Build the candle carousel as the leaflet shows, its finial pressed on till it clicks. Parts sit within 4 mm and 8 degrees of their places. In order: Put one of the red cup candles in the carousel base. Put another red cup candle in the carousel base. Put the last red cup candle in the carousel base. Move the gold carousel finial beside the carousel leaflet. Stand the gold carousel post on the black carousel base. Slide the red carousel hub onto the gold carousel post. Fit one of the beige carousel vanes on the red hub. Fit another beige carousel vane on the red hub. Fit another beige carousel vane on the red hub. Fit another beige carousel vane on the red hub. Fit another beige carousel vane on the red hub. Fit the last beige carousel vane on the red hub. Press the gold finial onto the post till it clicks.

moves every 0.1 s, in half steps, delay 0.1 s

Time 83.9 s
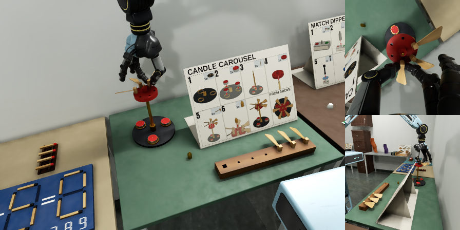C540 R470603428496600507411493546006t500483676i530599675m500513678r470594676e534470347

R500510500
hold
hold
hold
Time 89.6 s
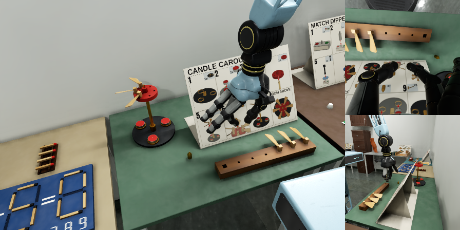C540 R554629389493600500404493475021t500477676i530624657m500521679r470622659e580453353

R613550463
R604544466
R580534473
R551522481
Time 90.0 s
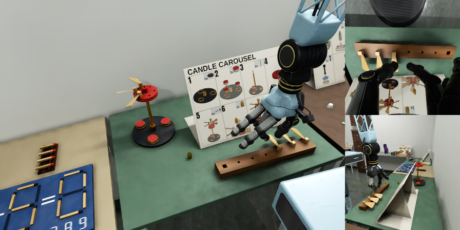C540 R574638382493600500403493475021t500477676i530624657m500521679r470622659e590456360

R527512492
hold
hold
R498500500
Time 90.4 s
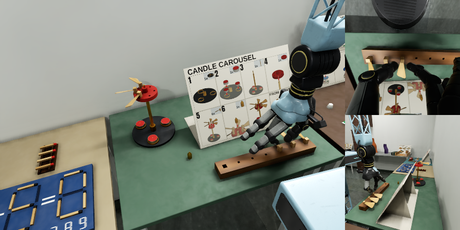C540 R579641380493600500403493475021t500477676i530624657m500521679r470622659e594458364

R500508498
R500516498
R500520498
R500522498t500503500m500497500r500503497
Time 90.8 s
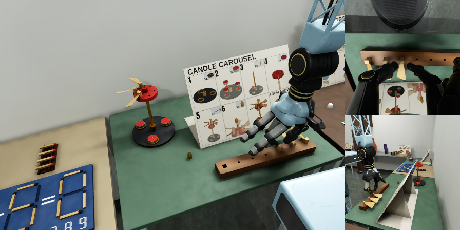C540 R579643380494600500403494475021t500477676i530624657m500521679r470622659e593459365

R500522498t500506500m500494500
R500518500
R500512500t500506500m500493500r500503497
R500506500t500506499m500493499
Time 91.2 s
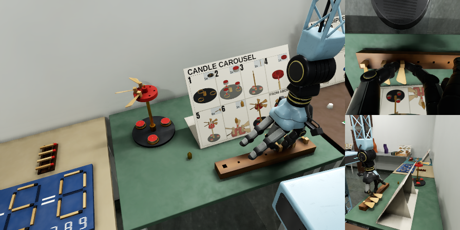C540 R579648379494600499403494475010t500482676i530624657m500515679r470621660e592464371

Rt500501500m500497499
R500502500t500504498i500498502m500492496r500502498
Rt500507497i500495505m500487494r500499501
Rt500510496i500493506m500484493r500495504
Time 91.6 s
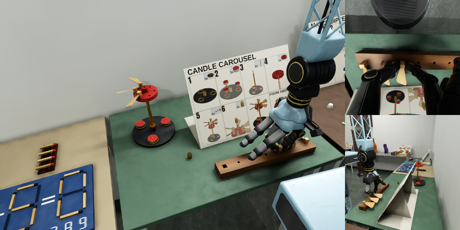C540 R579648379494600500403494475008t500483676i530624657m500514678r470620661e592464371

R500498500i500492506r500492506
R500488500i500492506r500492506
R498474502i500492506r500492506
R486454505i500492505r500492505
